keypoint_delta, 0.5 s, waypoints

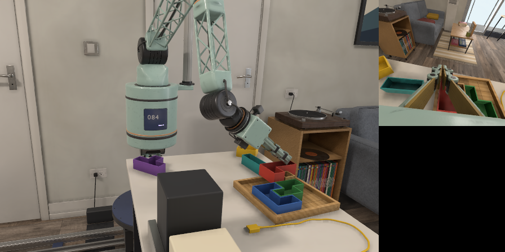R 346 364 945, 75 59 29, 36 0 -93, 1. Camera 455, 1 26 96, 100 -3 0

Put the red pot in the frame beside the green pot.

R501522500502501495499501503
